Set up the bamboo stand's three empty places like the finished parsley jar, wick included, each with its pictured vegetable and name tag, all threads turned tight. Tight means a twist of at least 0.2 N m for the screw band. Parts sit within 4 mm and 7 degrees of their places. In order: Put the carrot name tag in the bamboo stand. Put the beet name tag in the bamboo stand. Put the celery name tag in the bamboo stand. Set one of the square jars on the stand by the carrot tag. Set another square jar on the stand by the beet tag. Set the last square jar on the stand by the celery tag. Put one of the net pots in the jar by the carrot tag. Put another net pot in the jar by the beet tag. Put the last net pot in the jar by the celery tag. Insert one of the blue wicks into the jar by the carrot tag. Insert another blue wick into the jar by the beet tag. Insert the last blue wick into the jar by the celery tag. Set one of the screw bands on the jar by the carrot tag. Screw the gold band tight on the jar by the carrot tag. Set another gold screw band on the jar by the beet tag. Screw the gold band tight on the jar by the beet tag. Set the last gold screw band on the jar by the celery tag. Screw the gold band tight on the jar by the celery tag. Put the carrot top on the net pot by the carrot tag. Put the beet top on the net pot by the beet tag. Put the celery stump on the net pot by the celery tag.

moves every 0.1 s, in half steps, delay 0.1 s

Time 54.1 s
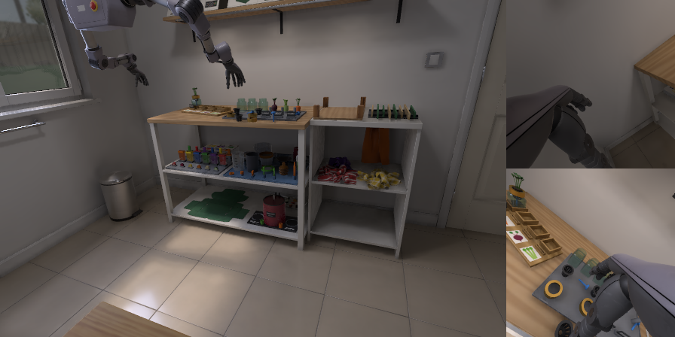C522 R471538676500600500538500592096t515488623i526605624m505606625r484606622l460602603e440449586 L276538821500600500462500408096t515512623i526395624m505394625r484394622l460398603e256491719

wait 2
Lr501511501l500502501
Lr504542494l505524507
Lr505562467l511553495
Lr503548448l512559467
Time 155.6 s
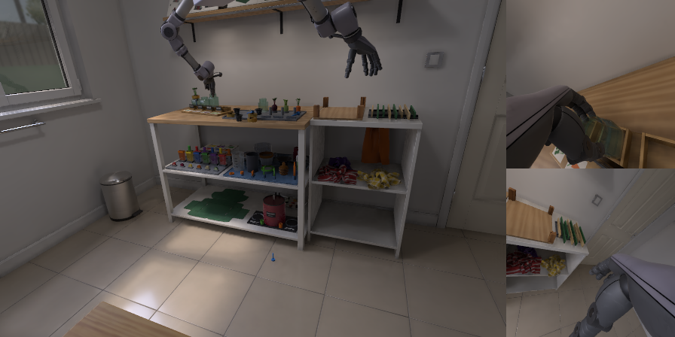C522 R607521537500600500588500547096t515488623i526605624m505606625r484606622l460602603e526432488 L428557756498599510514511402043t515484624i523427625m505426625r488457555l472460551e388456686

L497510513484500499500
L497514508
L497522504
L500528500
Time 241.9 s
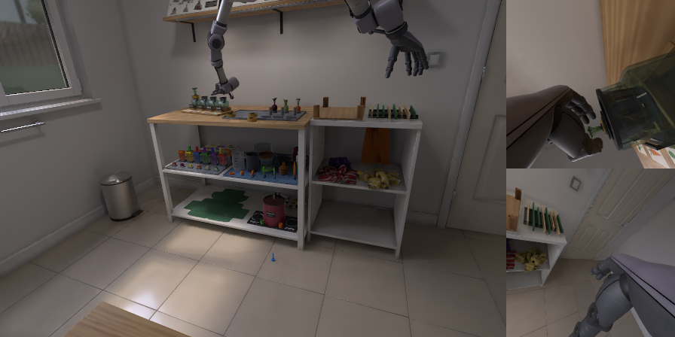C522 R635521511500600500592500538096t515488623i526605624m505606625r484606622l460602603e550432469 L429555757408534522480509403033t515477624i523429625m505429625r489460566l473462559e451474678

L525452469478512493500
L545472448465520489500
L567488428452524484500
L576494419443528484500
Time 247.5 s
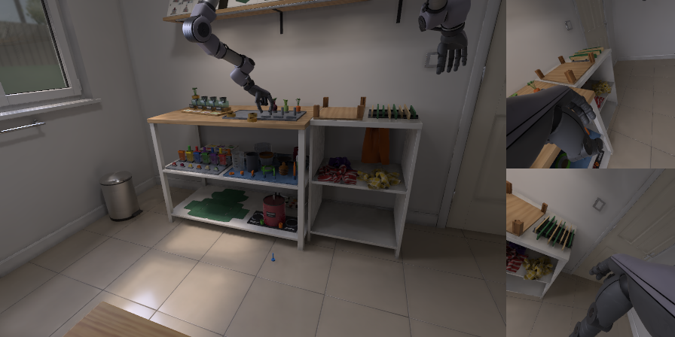C522 R680521524500600500568500574096t515488623i526605624m505606625r484606622l460602603e620432451 L517565610513595472409500458034t515477624i523429625m505429625r489460566l473462559e449472562

R500504500e500504500 L500504500
R500512500e500512500 L500512500e500512500
R500520500e500518500 L500518500e500520500
R500526500e500524500 L500524500e500526500
R500532500e500530500 L500532500e500532500
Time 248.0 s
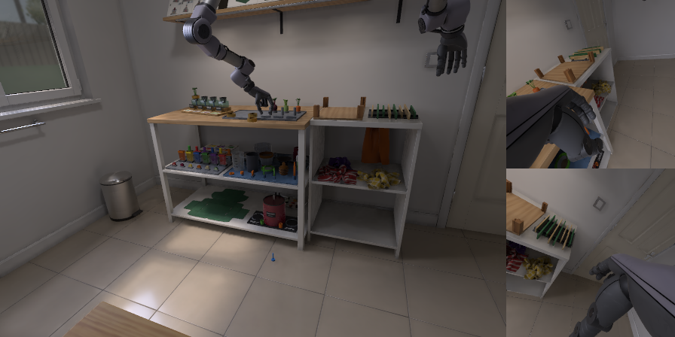C522 R681524524500600500568500574096t515488623i526605624m505606625r484606622l460602603e620435451 L517567610513595472409500457034t515477624i523429625m505429625r489460566l473462559e450474562

R500538500e500538500 L500540500e500538500
R501544502e496550500 L500544500e500542500
R501550502e489562501 L500550500e503546501
R500554500e486568503 L500552500e504546503
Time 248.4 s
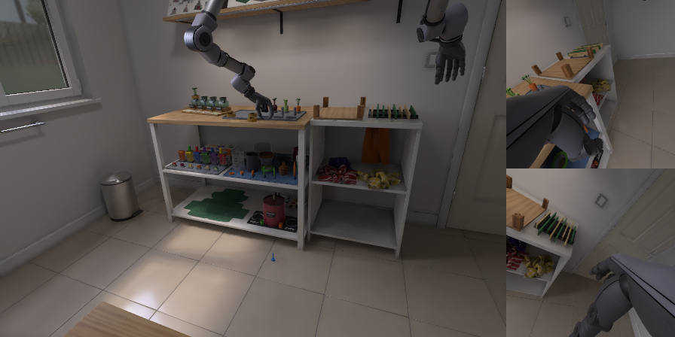C522 R681533524500600500568500574096t515488623i526605624m505606625r484606622l460602603e619446451 L517576610513595472409500458034t515477624i523429625m505429625r489460566l473462559e450484562

R500548500e492554502 L500548500e501544502
R500544500e498546501 L500544500e500542500
R500542500e502542499 L500542500e500544500
R500542500e500542500 L500540500e499542498
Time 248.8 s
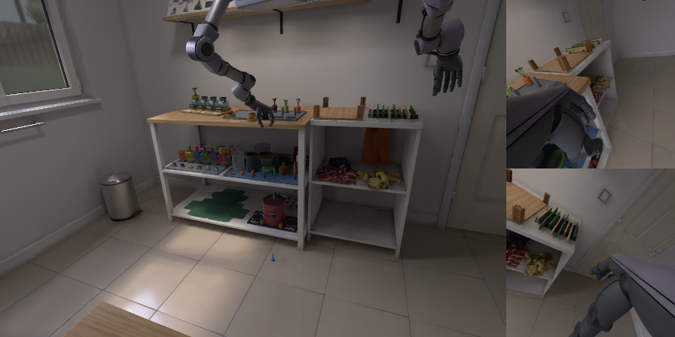C522 R681542524500600500568500574096t515488623i526605624m505606625r484606622l460602603e618455451 L517585610513595472410500457034t515477624i523429625m505429625r489460566l473462559e450491562

R500542500e500542500 L499542498e500542500
R500546500e498546501 L499546498e500544500
R500542500e502540499 L500542500e500544500
R500542500e500542500 L500542500e500542500
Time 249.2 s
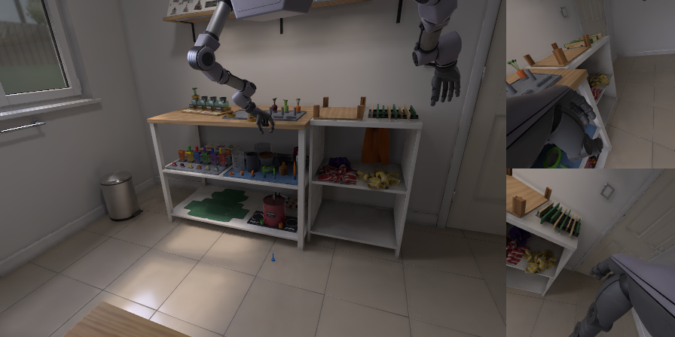C522 R681551524500600500568500574096t515488623i526605624m505606625r484606622l460602603e618464451 L517594609513595472409500457034t515477624i523429625m505429625r489460566l473462559e450500562

R500542500e500542500 L500542500e500542500
R500540500e502540499 L498540501e500542500
R500540500e502538499 L500540500e500542500
R500540500e502538499 L500540500e500540500
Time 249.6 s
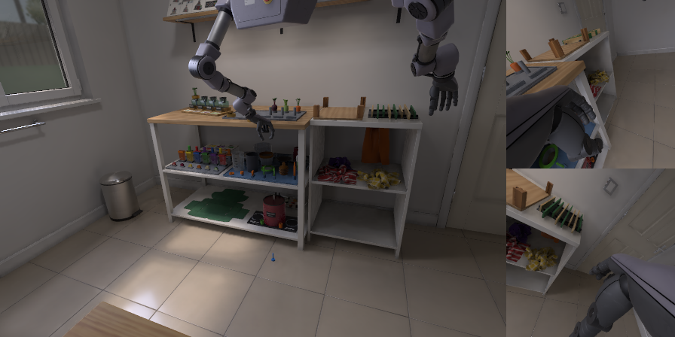C522 R681561524500600500568500574096t515488623i526605624m505606625r484606622l460602603e618475451 L517604610513595472409500457034t515477624i523429625m505429625r489460566l473462559e450511562

R500546500e498548501 L500544500e500544500
R500544500e500544500 L500544500e500544500
R500542500e502542499 L500544500e500544500
R500540500e502538499 L500540500e500542500
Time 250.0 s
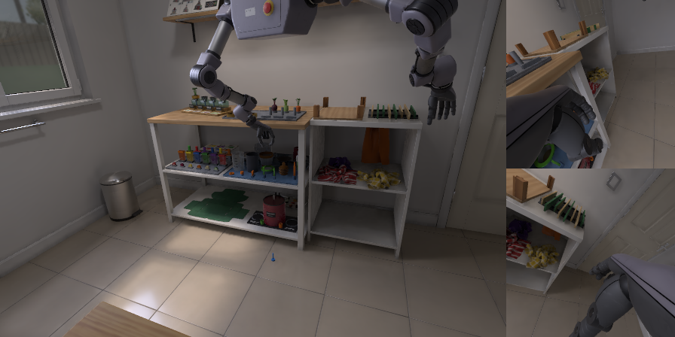C522 R681569524500600500568500574096t515488623i526605624m505606625r484606622l460602603e618482451 L517612610513595472409500457034t515477624i523429625m505429625r489460566l473462559e450518562

R500546500e498548501 L500544500e500544500
R500546500e500546500 L500544500e500544500
R500544500e498546501 L500544500e500544500
R500542500e500542500 L500542500e500542500
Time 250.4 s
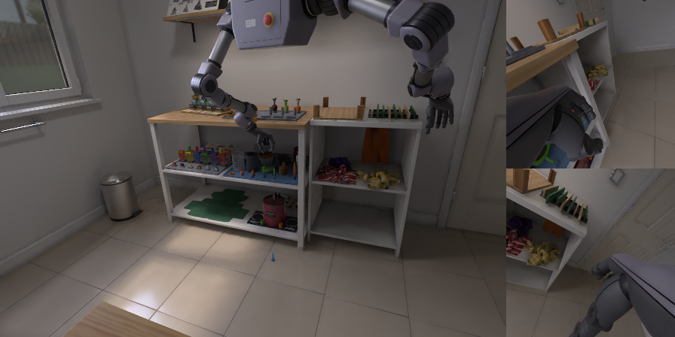C522 R680578524500600500568500574096t515488623i526605624m505606625r484606622l460602603e618491451 L517621610513595472409500458034t515477624i523429625m505429625r489460566l473462559e450527562

R500544500e498546501 L500546500e500544500
R500542500e500542500 L500542500e500542500
R500540500e502540499 L500540500e500542500
R500540500e502540499 L500540500e500540500
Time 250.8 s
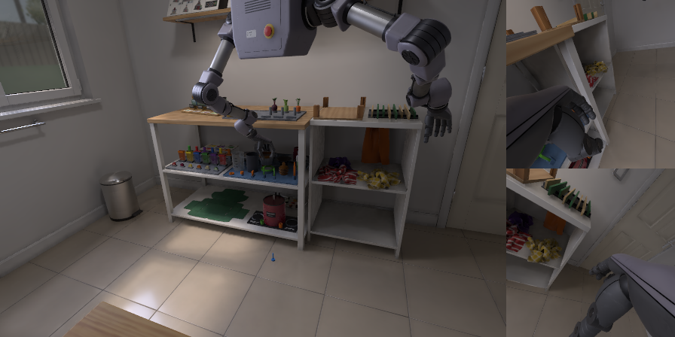C522 R681587524500600500568500574096t515488623i526605624m505606625r484606622l460602603e618500451 L517630610513595472410500457034t515477624i523429625m505429625r489460566l473462559e450536562

R500542500e500544500 L500544500e500542500
R500540500e503538501 L500540500e500540500
R500540500e500542500 L500540500e500542500
R500542500e500542500 L500542500e500542500
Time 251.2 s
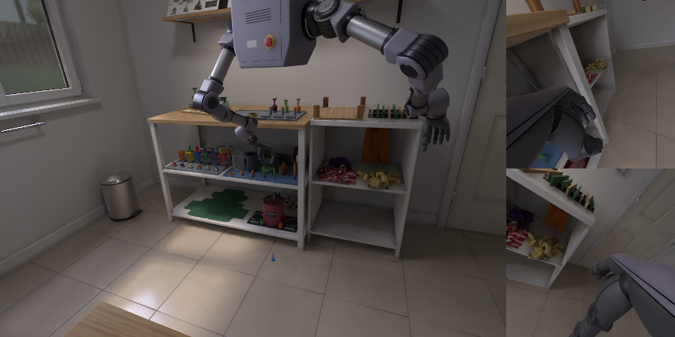C522 R681596524500600500568500574096t515488623i526605624m505606625r484606622l460602603e618511451 L517639610513595472409500457034t515477624i523429625m505429625r489460566l473462559e450546562

R500542500e500542500 L500542500e500542500
R500542500e502542499 L500542500e500542500
R500542500e500542500 L500540500e500542500
R500542500e502540499 L500540500e499542498
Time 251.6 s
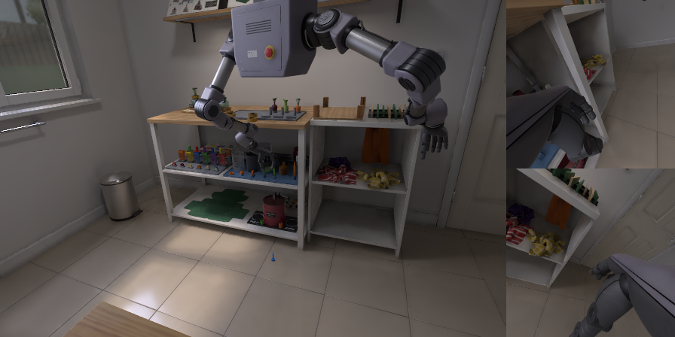C522 R681604524500600500568500574096t515488623i526605624m505606625r484606622l460602603e618517451 L517647610513595472409500457034t515477624i523429625m505429625r489460566l473462559e450553562

R500542500e503540501 L500542500e500542500
R500540500e504536500 L500540500e499542498
R500536500e511528499 L500536500e496542497
R500528500e515514499 L500528500e496536496
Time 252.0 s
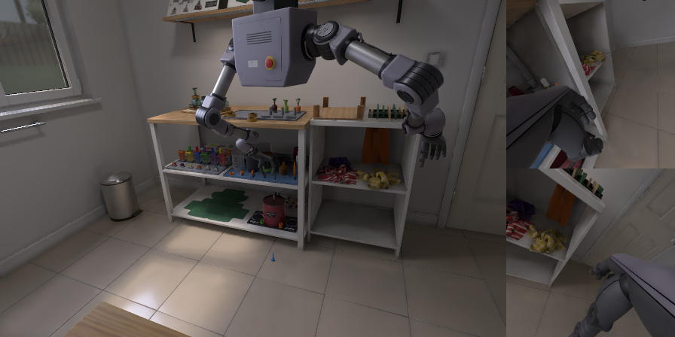C522 R681613524500600500568500574096t515488623i526605624m505606625r484606622l460602603e619525451 L517656610513595472409500457034t515477624i523429625m505429625r489460566l473462559e450562562

R500520500e511512499 L500522500e497526499
R500514500e503512501 L500516500e500516500
R500508500e500510500
hold
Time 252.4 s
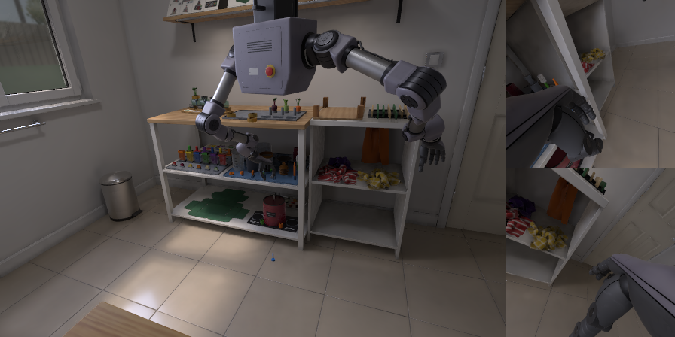C522 R681617524500600500568500574096t515488623i526605624m505606625r484606622l460602603e621528451 L517660609513595472409500457034t515477624i523429625m505429625r489460566l473462559e449568562

hold
R500500500
R500502500 L501504502
R500508500e500508500 L500508500e500508500
R500516500e500516500 L500516500e500516500
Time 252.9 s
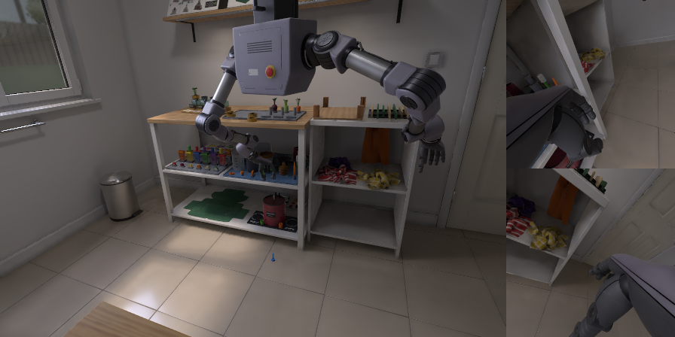C522 R681618524500600500568500574096t515488623i526605624m505606625r484606622l460602603e620529451 L517661610513595472409500457034t515477624i523429625m505429625r489460566l473462559e449568562

R500524500e500522500 L500522500e500524500
R500530500e500530500 L500530500e500530500
R500536500e500536500 L500536500e500536500
R500542500e498544501 L500542500e500540500
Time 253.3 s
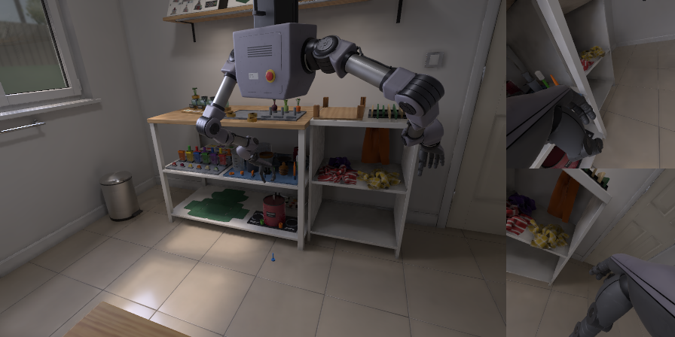C522 R681622524500600500568500574096t515488623i526605624m505606625r484606622l460602603e620533451 L517665610513595472409500457034t515477624i523429625m505429625r489460566l473462559e449572562

R500548500e494556501 L500548500e503546501
R501552502e486566503 L500552500e504546503
R498552501e487562502 L500550500e504546503
R498548501e494554501 L500548500e503546501
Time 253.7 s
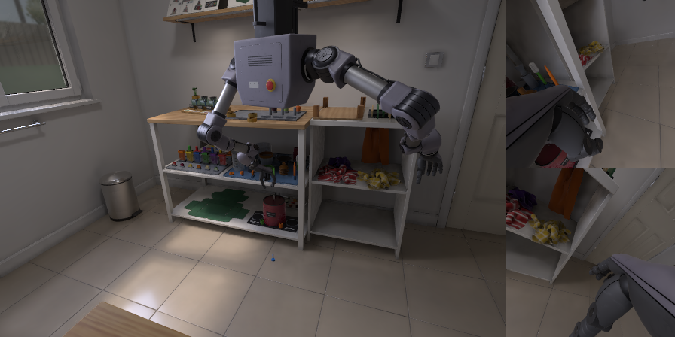C522 R681632524500600500568500574096t515488623i526605624m505606625r484606622l460602603e619544451 L517675610513595472409500458034t515477624i523429625m505429625r489460566l473462559e450581562

R500544500e500544500 L500544500e500544500
R502542499e502542499 L500544500e500544500
R502544499e500542500 L500544500e500544500
R500544500e500544500 L500544500e500542500
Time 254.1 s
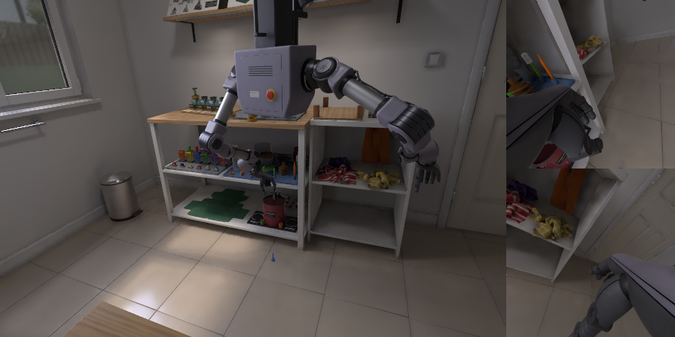C522 R681641524500600500568500574096t515488623i526605624m505606625r484606622l460602603e618555451 L517685610513595472410500457034t515477624i523429625m505429625r489460566l473462559e450591562

R500546500e498548501 L500544500e500544500
R500542500e502542499 L500542500e499542498
R500542500e502538499 L500542500e499542498
R500542500e500542500 L499544498e500544500
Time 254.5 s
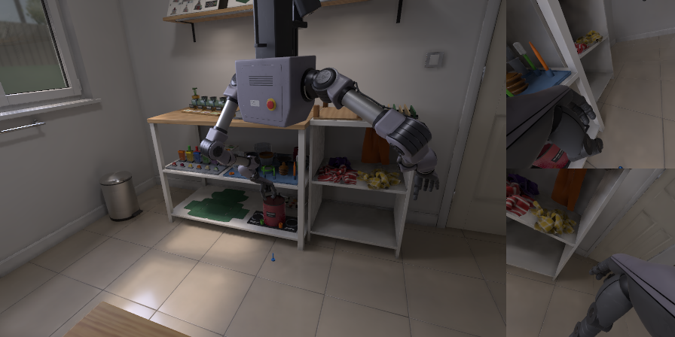C522 R681651524500600500568500574096t515488623i526605624m505606625r484606622l460602603e618564451 L517694610513595472410500457034t515477624i523429625m505429625r489460566l473462559e450600562

R500544500e498544501 L500542500e500542500
R500542500e502540499 L500540500e500542500
R500544500e500546500 L500544500e500544500
R500542500e498544501 L500544500e500542500
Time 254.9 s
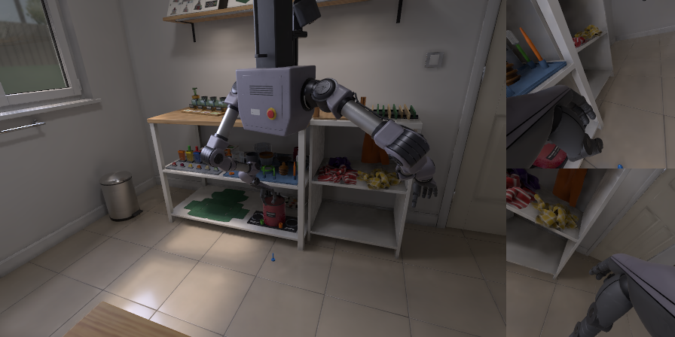C522 R681660524500600500568500574096t515488623i526605624m505606625r484606622l460602603e618573451 L517703610513595472409500458034t515477624i523429625m505429625r489460566l473462559e450609562

R500544500e498546501 L500544500e500542500
R500542500e502540499 L500542500e500542500
R500540500e502540499 L500540500e499542498
R500540500e502540499 L500540500e500540500
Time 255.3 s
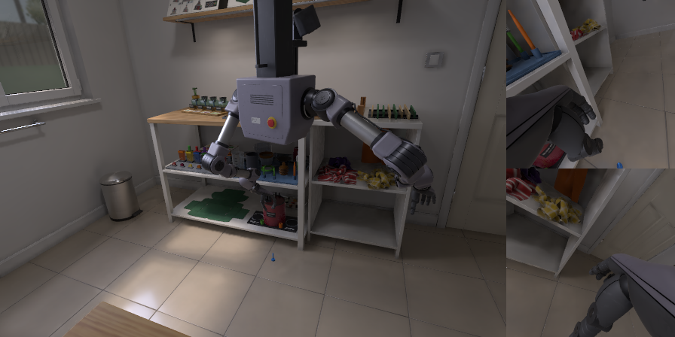C522 R681668524500600500568500574096t515488623i526605624m505606625r484606622l460602603e618582451 L517712610513595472409500457034t515477624i523429625m505429625r489460566l473462559e450618562

R500540500e502540499 L500540500e500542500
R500544500e498546501 L500544500e500542500
R500542500e498544501 L500542500e500542500
R500540500e500540500 L500540500e500540500
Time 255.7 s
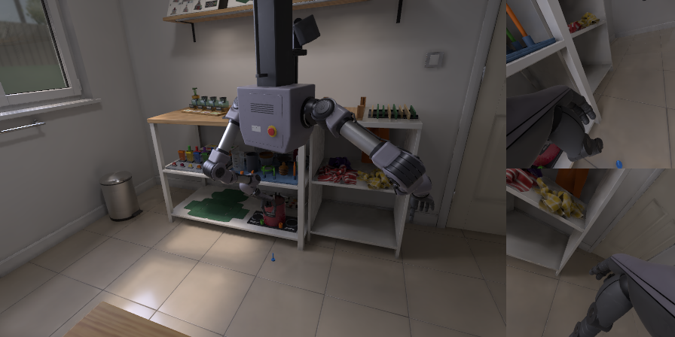C522 R681677524500600500568500574096t515488623i526605624m505606625r484606622l460602603e618590451 L517720610513595472409500458034t515477624i523429625m505429625r489460566l473462559e450626562

R500538500e502536499 L500538500e497540499
R500540500e500540500 L500540500e500540500
R500542500e502540499 L500542500e500542500
R500544500e500546500 L500544500e500544500
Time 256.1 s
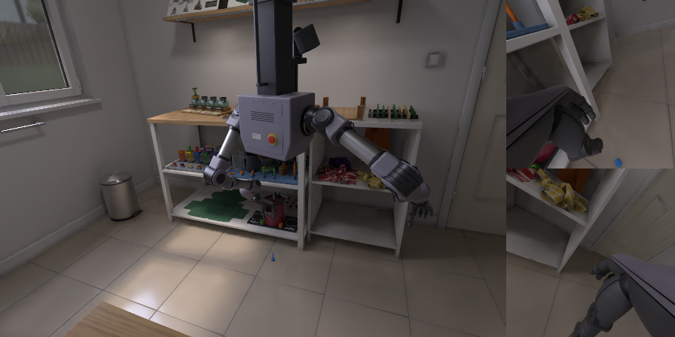C522 R681685524500600500568500574096t515488623i526605624m505606625r484606622l460602603e618599451 L517729610513595472409500458034t515477624i523429625m505429625r489460566l473462559e450635562

R500544500e500544500 L500544500e500544500
R500544500e498546501 L500544500e500542500
R500542500e502540499 L500542500e500542500
R500542500e500542500 L500542500e500542500
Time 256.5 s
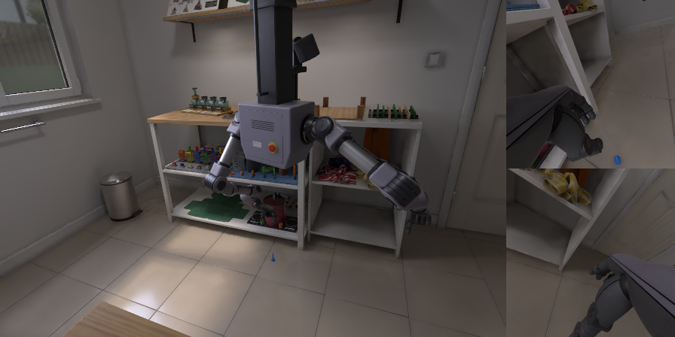C522 R681696524500600500568500574096t515488623i526605624m505606625r484606622l460602603e618610451 L517739610513595472410500457034t515477624i523429625m505429625r489460566l473462559e450646562

R500542500e502540499 L500542500e500542500
R500544500e500542500 L500542500e500544500
R500542500e502540499 L500542500e499542498
R500540500e504538498 L500542500e499542498
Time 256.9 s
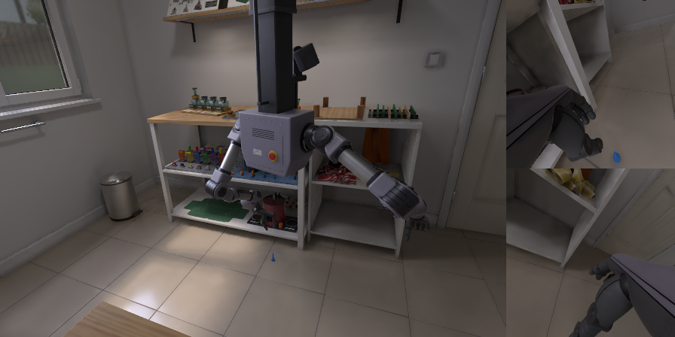C522 R681703524500600500568500574096t515488623i526605624m505606625r484606622l460602603e618616451 L517746610513595472409500458034t515477624i523429625m505429625r489460566l473462559e450653562

R500536500e508528498 L500536500e497540499
R500528500e515514499 L500528500e494534496
R500522500e511512499 L500522500e496526497
R500512500e504510500 L500514500e499514498
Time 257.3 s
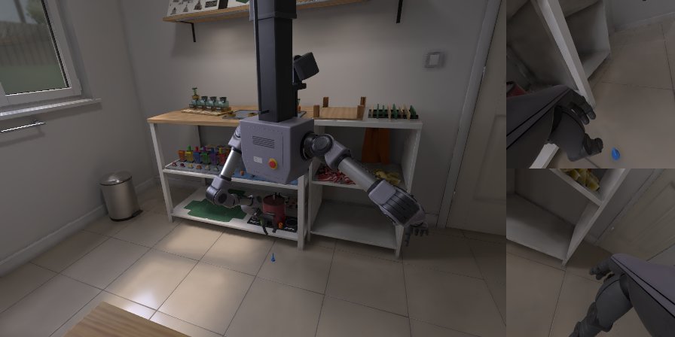C522 R681711524500600500568500574096t515488623i526605624m505606625r484606622l460602603e621623451 L517755610513595472409500457034t515477624i523429625m505429625r489460566l473462559e449662562

R500506500e498508501
Re498504501
hold
hold
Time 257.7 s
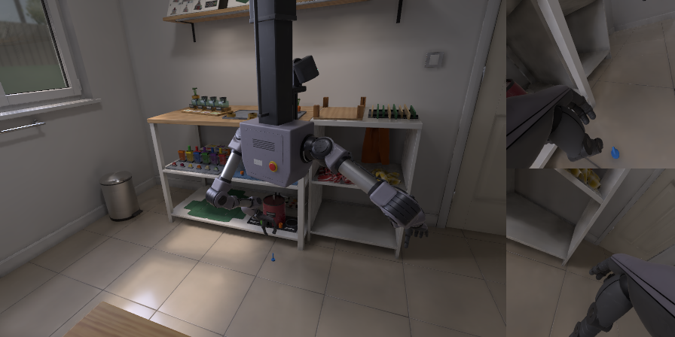C522 R681713524500600500568500574096t515488623i526605624m505606625r484606622l460602603e621624451 L517756610513595472409500457034t515477624i523429625m505429625r489460566l473462559e449663562

L502518499m500501500
L503538496t500497500i500503500m500503500
L504558494i500501500m500502500
L505574493t500500501
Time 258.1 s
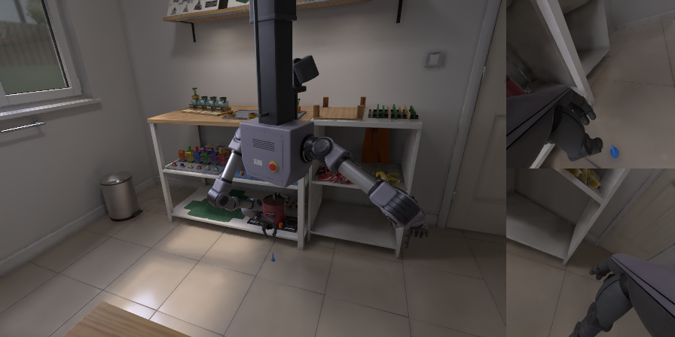C522 R681713524500600500568500574096t515488623i526605624m505606625r484606622l460602603e621624451 L517761609513595472409500457031t515476624i523430625m505430625r489460566l473462559e451664563

L506582495t500501500
L505584493500498500500t500496499i500502500m500503499
L505580493t500499500i500500501m500501500
L504574491i500499500
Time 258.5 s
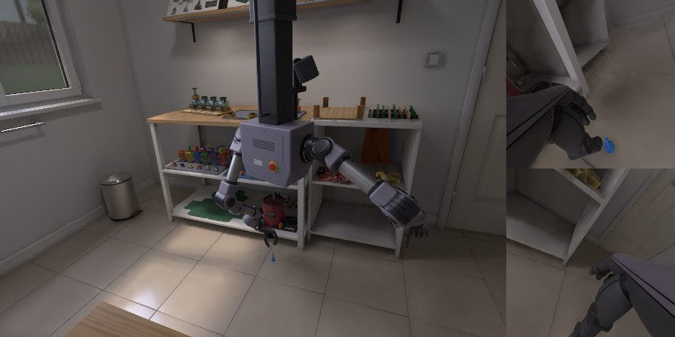C522 R681713524500600500568500574096t515488623i526605624m505606625r484606622l460602603e621624451 L518778608514595472410500457027t515474624i522431625m505432625r489460566l473462559e459670568

L506562490t500496500i500501500m500502500r500500499l500500499
L505548488t501500500m500499500r500500501l500500501
L504536491t500501500m500499500r500500501l500500501
L503528492
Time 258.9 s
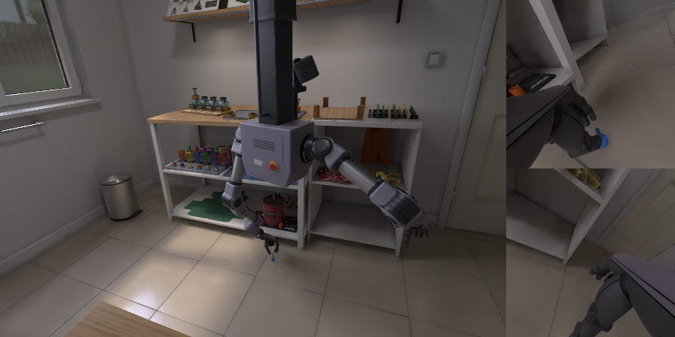C522 R681713524500600500568500574096t515488623i526605624m505606625r484606622l460602603e621624451 L519790605513595472410500457026t515473624i522431625m505432625r489460566l473462559e467675575

L502516495
hold
hold
Lt500498500i500501500m500501500
Lt500495500i500505500m500505500
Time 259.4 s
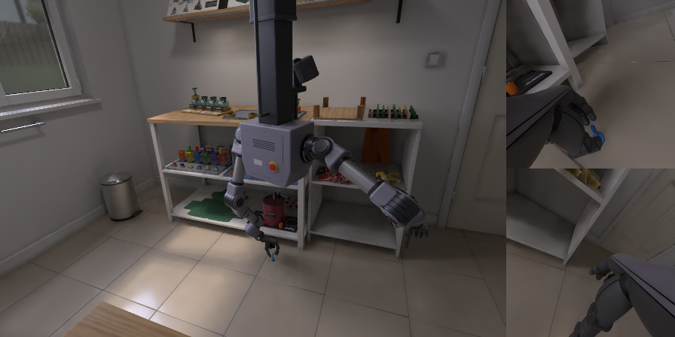C522 R681713524500600500568500574096t515488623i526605624m505606625r484606622l460602603e621624451 L520793605513595472410500457028t515474624i522432625m505432625r489460566l473462560e469676578

hold
Lt500496500i500505500m500505500
Lt500496500i500505500m500505500
Lt500496500i500505500m500505500
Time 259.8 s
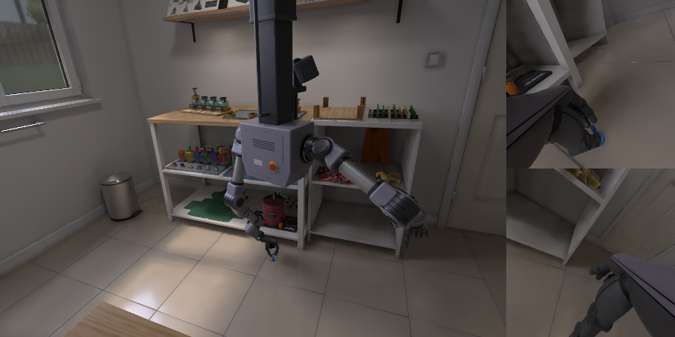C522 R681713524500600500568500574096t515488623i526605624m505606625r484606622l460602603e621624451 L520793605513595472410500457015t515469624i522438625m505438625r489460566l473462560e469676578

Lt500496500i500505500m500505500
Lt500496500i500505500m500505500
Lt500496500i500505500m500505500
Lt500496500i499505500m500505500
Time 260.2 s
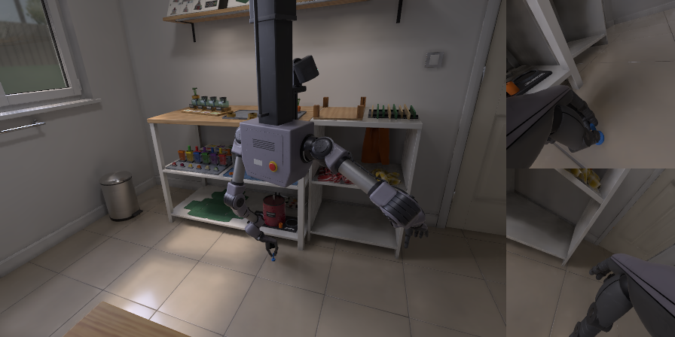C522 R681713524500600500568500574096t515488623i526605624m505606625r484606622l460602603e621624451 L520793605513595472410500457005t515464624i521443626m505444625r489460566l473462560e469676577

Lt500499500i500503500m500503500
Lt501496499i500503499m500501499r500500499l500500499
Lt501495498r500500497l500500497
Lt501493498i500505498m500502499
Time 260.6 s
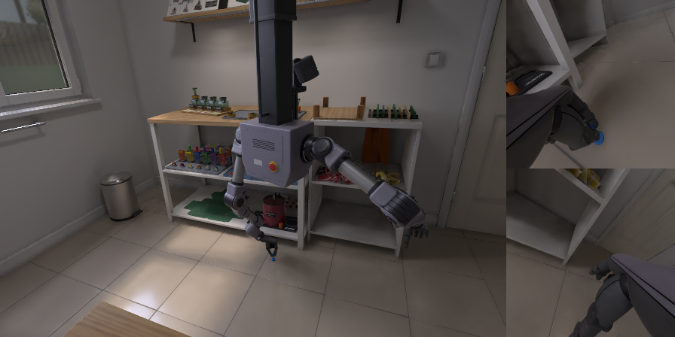C522 R681713524500600500568500574096t515488623i526605624m505606625r484606622l460602603e621624451 L520793605513595472410500457001t515463624i521445626m505447625r489460565l473462559e469676577

Lr500500497l500500497
Lr500500497l500500498
Lr500500497l500499498
Lr500499498
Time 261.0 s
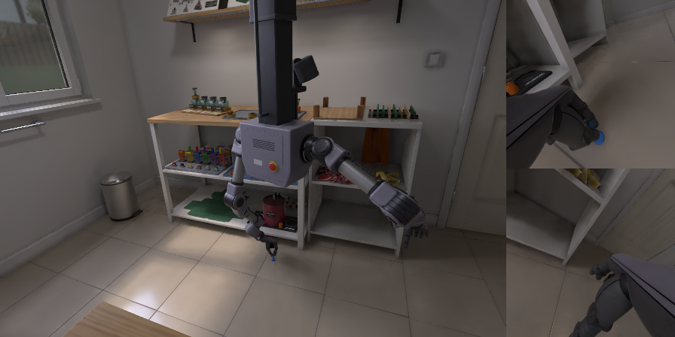C522 R681713524500600500568500574096t515488623i526605624m505606625r484606622l460602603e621624451 L520793605513595472410500457001t515462624i521445626m505448625r489460562l473462556e469676577

hold
hold
L500498500
L500482500
L500464500
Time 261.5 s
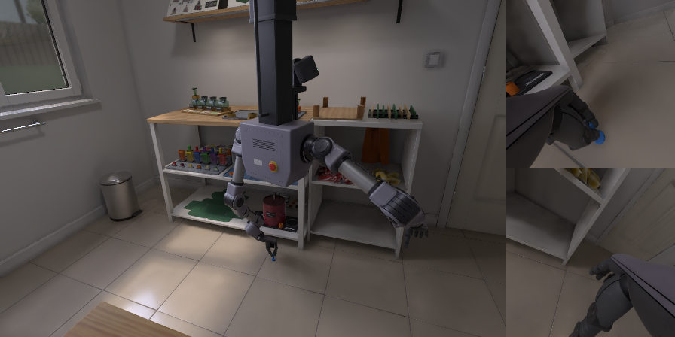C522 R681713524500600500568500574096t515488623i526605624m505606625r484606622l460602603e621624451 L520791605513595472410500457000t515462624i521445626m505448625r488459560l473461555e469676576

L499448498
L499440498
L499434498r500500499l500500499
L500434500t501493498i500506498m500502499
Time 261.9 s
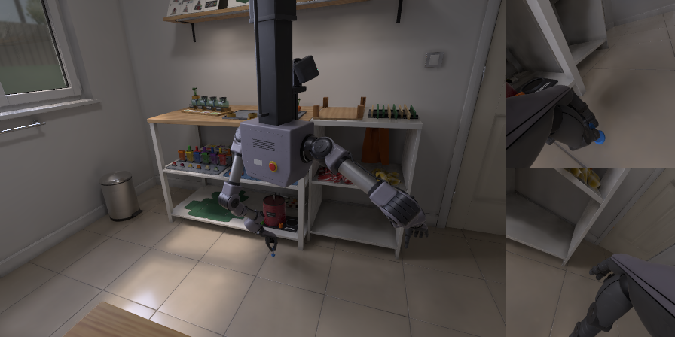C522 R681713524500600500568500574096t515488623i526605624m505606625r484606622l460602603e621624451 L520779605513595472410500457000t515462624i521445626m505448625r488459560l473461554e462671567

L500434500t501492498r500499498l500499498
L501436502
L500444500
L502454499t501493498r500500499
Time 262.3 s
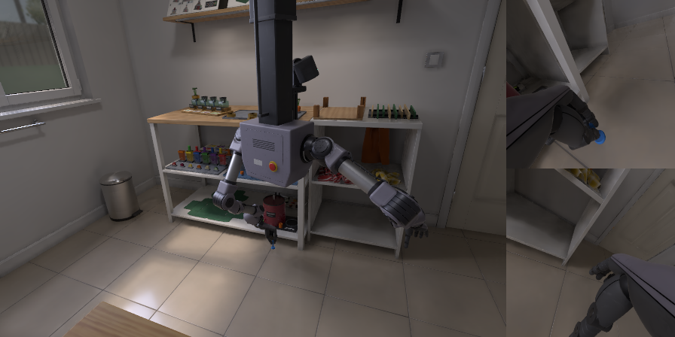C522 R681713524500600500568500574096t515488623i526605624m505606625r484606622l460602603e621624451 L520767605513595472410500457000t515461624i521445626m505449624r488458558l472460553e458667562

L502472499
Lt501495498m500500501
Lr500500501l500500501
Lm500500499
